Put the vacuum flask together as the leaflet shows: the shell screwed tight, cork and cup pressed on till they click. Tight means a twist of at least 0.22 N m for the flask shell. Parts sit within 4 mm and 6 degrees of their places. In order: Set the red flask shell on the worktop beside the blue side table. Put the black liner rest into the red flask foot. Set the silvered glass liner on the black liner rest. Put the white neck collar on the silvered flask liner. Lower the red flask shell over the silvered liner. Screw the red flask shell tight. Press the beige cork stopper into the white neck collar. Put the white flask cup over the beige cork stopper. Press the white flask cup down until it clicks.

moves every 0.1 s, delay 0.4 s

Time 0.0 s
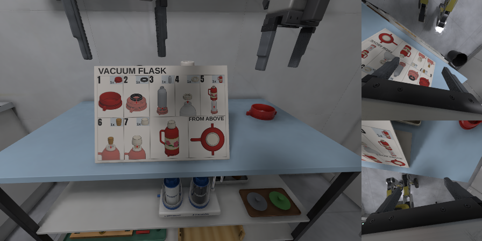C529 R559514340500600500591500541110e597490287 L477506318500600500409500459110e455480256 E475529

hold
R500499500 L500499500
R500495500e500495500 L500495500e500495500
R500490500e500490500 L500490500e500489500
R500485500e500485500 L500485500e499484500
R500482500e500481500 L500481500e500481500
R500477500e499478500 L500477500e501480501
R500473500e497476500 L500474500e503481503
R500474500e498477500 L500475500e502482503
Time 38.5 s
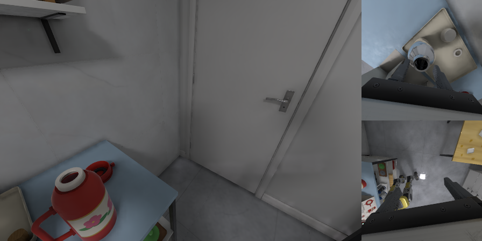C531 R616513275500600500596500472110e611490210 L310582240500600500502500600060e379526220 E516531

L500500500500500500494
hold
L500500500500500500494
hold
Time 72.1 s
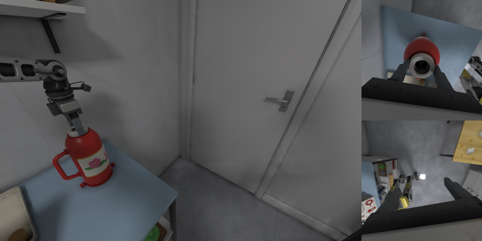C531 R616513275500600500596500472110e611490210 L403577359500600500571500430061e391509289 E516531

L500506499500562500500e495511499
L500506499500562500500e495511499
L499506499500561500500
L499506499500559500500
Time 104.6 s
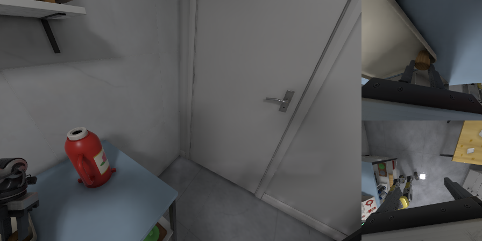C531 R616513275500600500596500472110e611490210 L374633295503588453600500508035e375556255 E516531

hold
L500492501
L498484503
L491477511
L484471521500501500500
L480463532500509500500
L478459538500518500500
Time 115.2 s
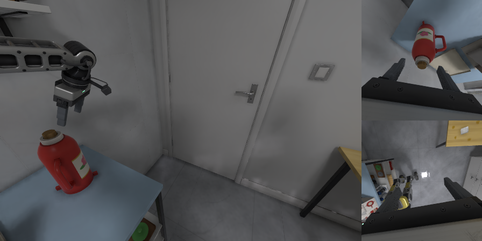C531 R617513274500600500596500472110e611490210 L404561356453588496508500400082e397507294 E516531

R499500503 L499501501 B494500491
L498501500 B489500505
B475500514
B459499520
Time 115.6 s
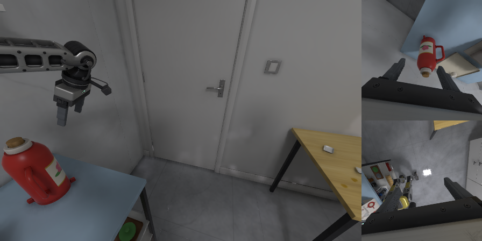C531 R617513274500600500596500472110e611490210 L404560356453588497508500400082e397507294 E516531

B447499524
R500499498 L499499498501499500500 B443499527
B445499526
L500500501500500500500 B453499522
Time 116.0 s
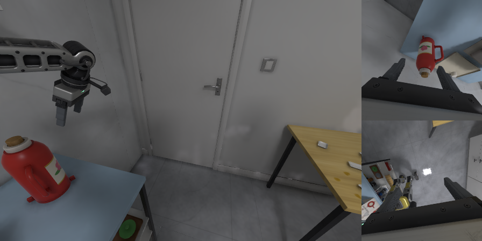C532 R616513275500600499596500472110e610489209 L403561355453588496508500400082e396507292 E516531

B466499516
R501501501 L502500501 B482499509
hold
hold
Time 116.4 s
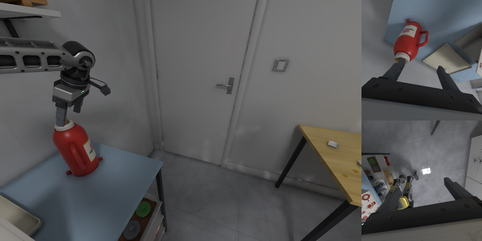C531 R616513275500600500596500472110e611490210 L403561356453588497509501400082e397507294 E516531

hold
hold
hold
hold
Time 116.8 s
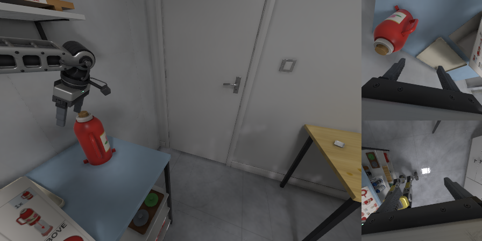C531 R616513275500600500596500472110e611490210 L404561356453588497508501400082e396507294 E516531

L500499500500500500506
L500493500
L499484499501498500500
L496472498506489501500e504485494
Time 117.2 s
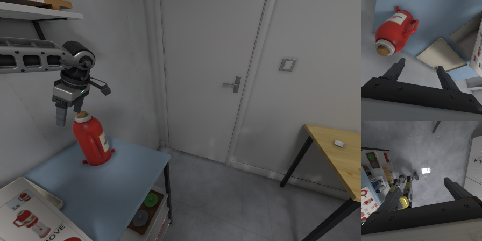C531 R616513275500600500596500472110e611490210 L403561355453588497508501400082e396507293 E516531

L489465496511480502500e506477488
L473471487515473503500e498477477
L457484477517468504500e484489468
L449501470519466504500e475501463
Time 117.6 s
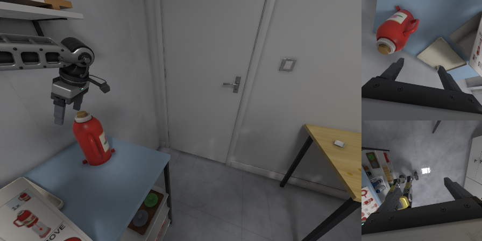C531 R616513275500600500596500472110e611490210 L403558355453588497509501400088e397506293 E516531

L449514468519466503500e470515463
L453521468519468503500e469525464
L456523469518469504500
L458524470518470504500
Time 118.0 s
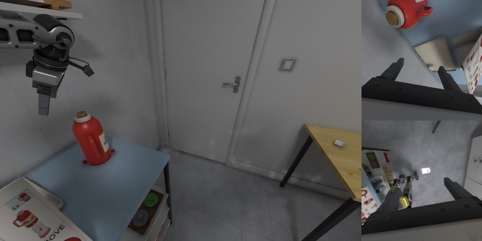C531 R616513275500600500596500472110e610490210 L392546350451587497544522413088e395498284 E516531

L459524470518470504500
L458526469519469504500
L456527466520468504500
L455528465520467504500
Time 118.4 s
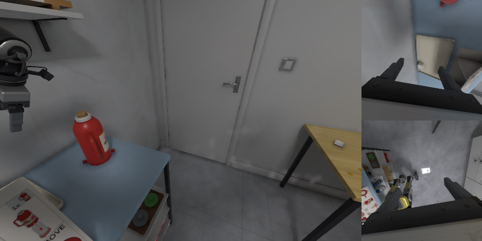C531 R616513275500600500596500472110e611490210 L372553337449586497576544452088e382507268 E516531

L455528465521467503500
L456528465522467503500
L456528465522468504500
L457529464522468504500
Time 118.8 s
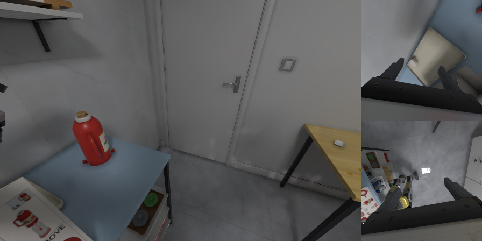C531 R616513275500600500596500472110e611490210 L354564324446584497584554503088e378509254 E516531

L457529464522468504500
L457528465522468503500
L457529465523469503500
L458530465523469504500
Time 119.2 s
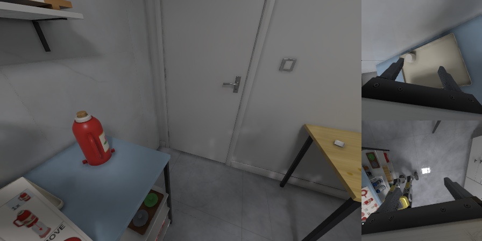C531 R616513275500600500596500472110e611490210 L335576309443582497566548557088e379507244 E516531

L459530465523469504500
L463528468518476503500
L468526472509488502500e494519501
L477521480503496501500e495516502
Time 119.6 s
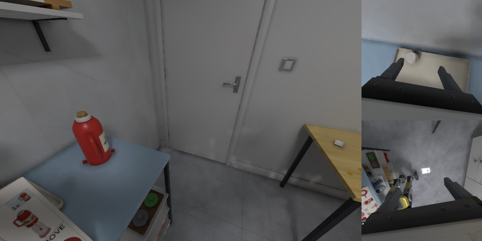C531 R616513275500600500596500472110e611490210 L317589294441581497529524593088e378511239 E516531

L486516488
L493510494
L497504498
hold
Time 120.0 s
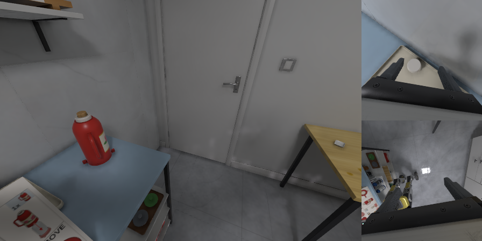C531 R616513275500600500596500472110e611490210 L301601280438579497496500600088e376518238 E516531

hold
hold
hold
hold
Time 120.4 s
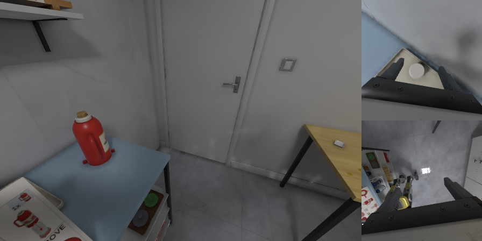C531 R616513275500600500596500472110e611490210 L297606277438579497495500600088e375522239 E516531

hold
L500501501
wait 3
L501507498
L502515496
L501524497
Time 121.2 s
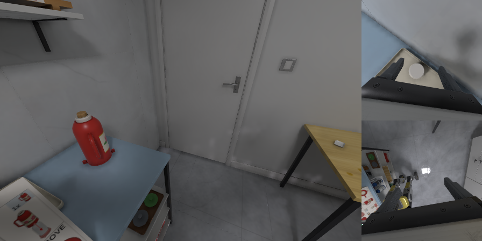C531 R616513275500600500596500472110e611490210 L297606277438579497495500600088e375522239 E516531

L501530499500500499500
L501533500
L500533500
L500533500
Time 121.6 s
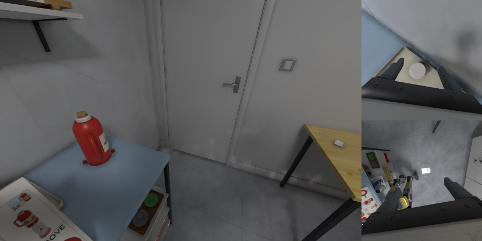C531 R616513275500600500596500472110e611490210 L297610276438579497495500600088e374523240 E516531

L500532500
L500529500
L500524500
L501518500
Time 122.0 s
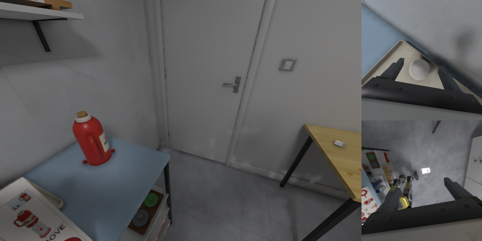C531 R616513275500600500596500472110e611490210 L297624276439579497495500600088e373529247 E516531

L501512500
L500506500
hold
hold
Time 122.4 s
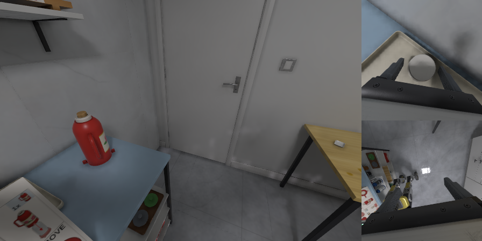C531 R616513275500600500596500472110e611490210 L297636276439579497495500600088e373537258 E516531

L500500500500500500460
L500500500500500500460
L500500500500500500460
L500500500499500500490
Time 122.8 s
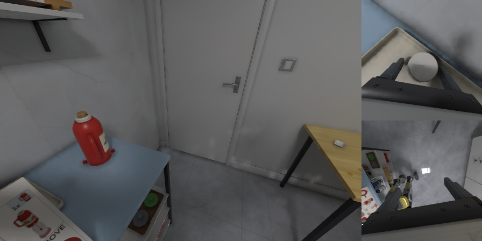C531 R616513275500600500596500472110e611490210 L297638276439579497495500600088e374539263 E516531

L500500499499500500490
L500500500500500500490
hold
hold
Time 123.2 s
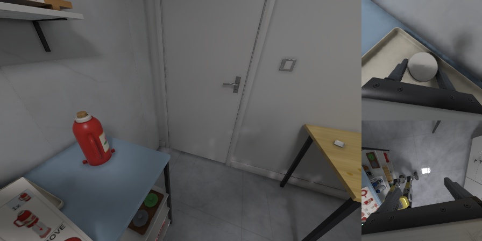C531 R616513275500600500596500472110e611490210 L297638276439579497495500600069e374539264 E516531

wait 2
Re500501500 L500492500e499492494
L501483502e499485487
L503474513e498481485
L507469529
L511466542
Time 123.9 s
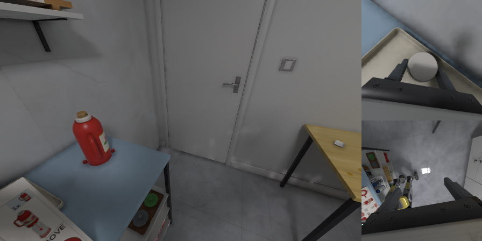C531 R616513275500600500596500472110e611490210 L297638276439579497495500600069e374539264 E516531

L515465551500501500500
L519466555500507500500
L521466556501513500500
L523466555501517500500
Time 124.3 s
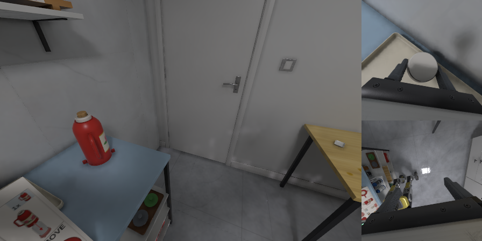C531 R616513275500600500596500472110e611490210 L299628282439579496495501600069e373532258 E516531

L526467554500518500500
L528468554500518500500
L530468553501518500500e499505502
L533468552501518500500
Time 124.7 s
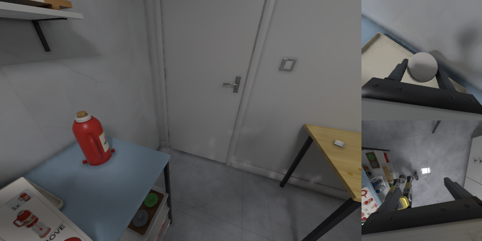C531 R616513275500600500596500472110e611490210 L306613304439579502504501600069e374528255 E516531

L534468551500518500500
L536469549500518500500
L538469548500518500500
L540469547500518500500
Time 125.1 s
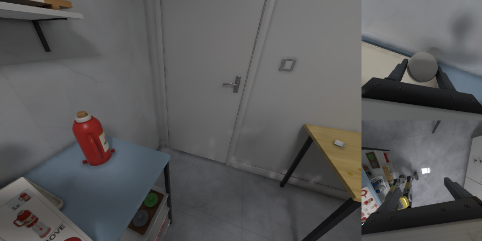C531 R616513275500600500596500472110e611490210 L318599327442579518530500595069e374527255 E516531

L542470546501518500500
L544471544501518500500
L546471542500518500500
L548472541500518500500
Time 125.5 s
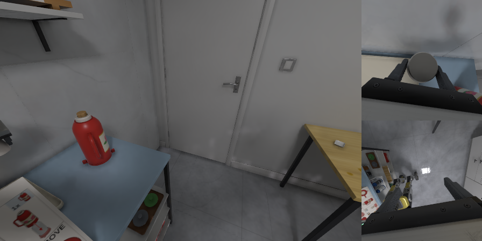C531 R616513275500600500596500472110e611490210 L334586348448579533554501584069e374530260 E516531

L550474540500518500500
L552477538500518500500
L554480535501517500500
L551488530501513500500e516506530
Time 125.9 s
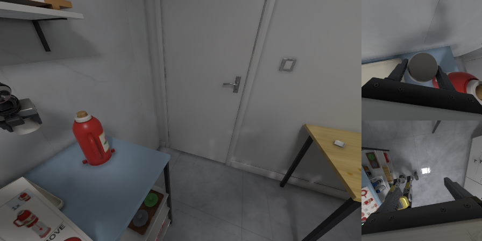C531 R616513275500600500596500472110e611490210 L352573367459579545574501567069e376535270 E516531

L544496524500508500500e515503524
L529506516
L515512508
L505510502
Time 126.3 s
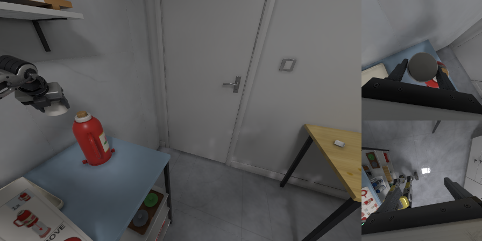C531 R616513275500600500596500472110e611490210 L375563382472579554589501545069e382540284 E516531

L502504500
hold
hold
L499505500
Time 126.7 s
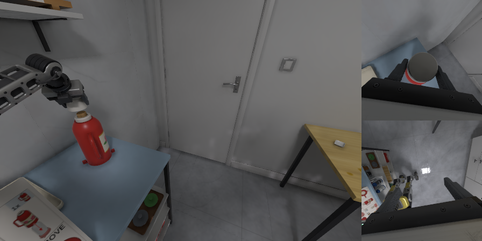C531 R616513275500600500596500472110e611490210 L388564390476579556592501539069e387541291 E516531

L499511500
L499516500
L500517500
L500515500
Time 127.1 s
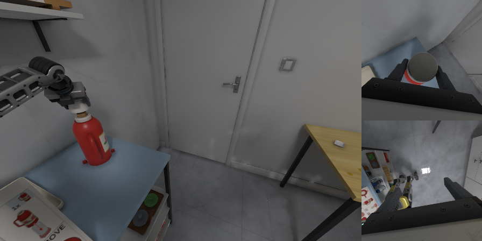C531 R616513275500600500596500472110e611490210 L389565390476579556592501539069e387542291 E516531

L500513500
L500511500
L500510500
hold
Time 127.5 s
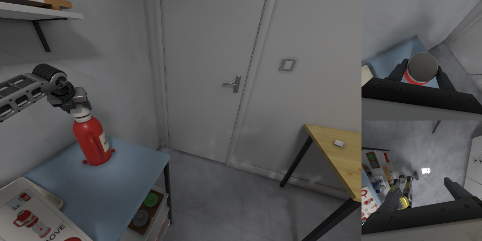C531 R616513275500600500596500472110e611490210 L388571390476579556592500539069e386543290 E516531

L500502500
hold
hold
L500501500
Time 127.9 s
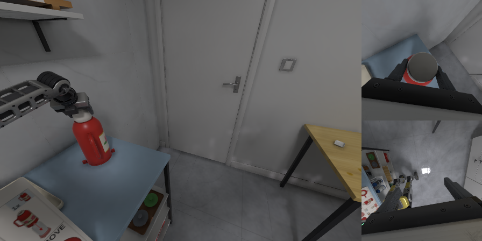C531 R616513275500600500596500472110e611490210 L388576390476579556592500539069e386544290 E516531

L500503500
L500505500
L500507500
L500509500500500500500
L499512500
L499514500
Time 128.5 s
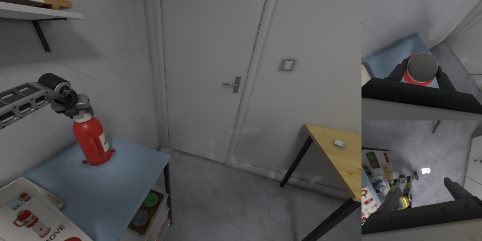C531 R616513275500600500596500472110e611490210 L388577390476579556592500539069e385544289 E516531

L500517500
L500519500
L500522500
L499524500
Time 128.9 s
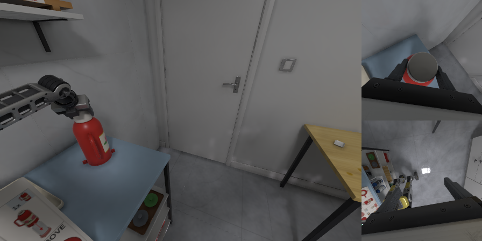C531 R616513275500600500596500472110e611490210 L388577390476578558592499539069e385544289 E516531

L499503502499500500500
hold
hold
hold
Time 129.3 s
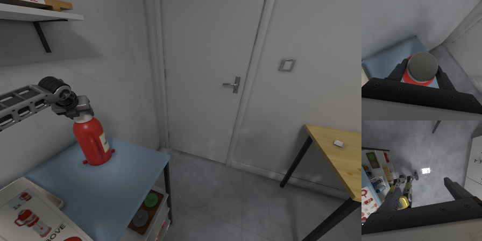C531 R616513275500600500596500472110e610490211 L388577391475576560592499539069e384544289 E516531

L499503501500500500500
hold
L500501500
hold
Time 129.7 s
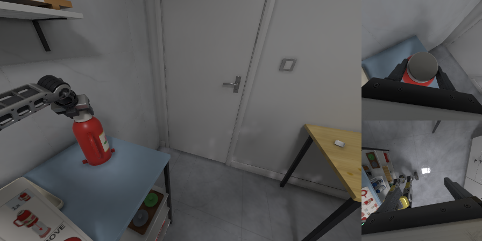C531 R616513275500600500596500472110e611490210 L388577390476577559592499539069e385544288 E516531

hold
hold
L500500500
hold
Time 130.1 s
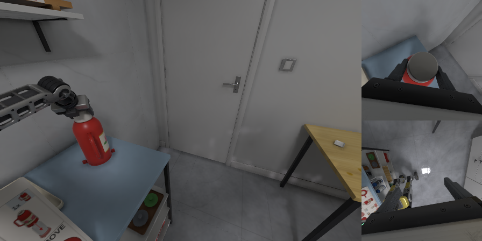C531 R616513275500600500596500472110e611490210 L388577390476577559592499539069e384544288 E516531

hold
hold
hold
L500500501500500500519
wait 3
L500498500
L499493500
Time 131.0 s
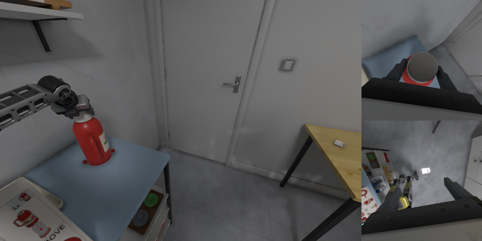C531 R616513275500600500596500472110e611490210 L388577390476577559592499539087e385544288 E516531

L499485501
L500478500
L500476500
L500480500
L500488500500500500460
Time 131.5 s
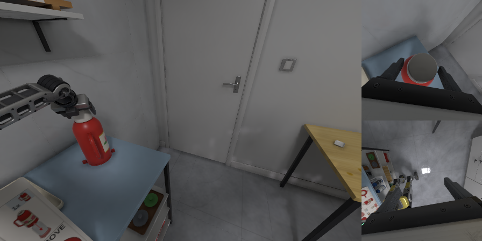C531 R616513275500600500596500472110e611490210 L388576390476577559592499539088e385544288 E516531

L500497500500500500460
L500502500500500500460
L500503500500500500465
hold
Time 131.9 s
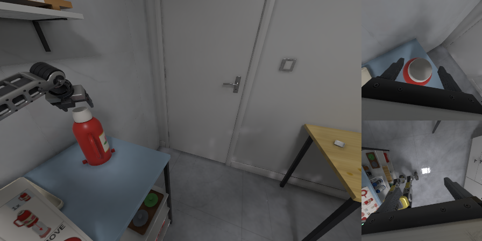C531 R616513275500600500596500472110e611490210 L388567390476577559592499539088e385542290 E516531

hold
hold
hold
L500501500
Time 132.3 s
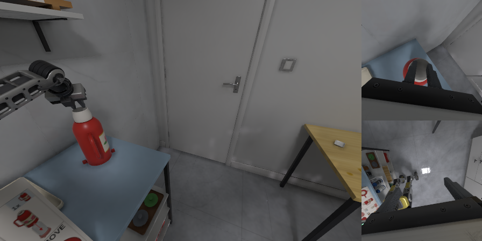C531 R616513275500600500596500472110e611490210 L388566390476577559592499539013e386542290 E516531

L500503500
L500505500
L500506500
L500508500
L500511500
L500513500
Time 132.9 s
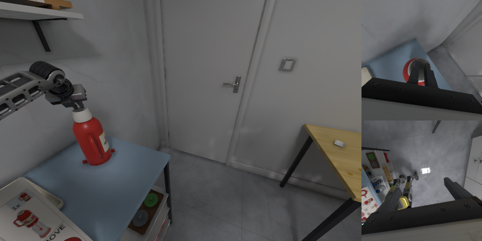C531 R616513275500600500596500472110e611490210 L388567391476577559592499539014e386542290 E516531

L500515500
L500518500
L500520500
L500523500
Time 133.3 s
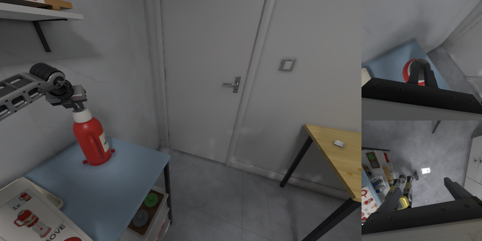C531 R616513275500600500596500472110e611490210 L388567391475575561592499539014e385543289 E516531

L500525501
L500527501
L500529501
L500532500
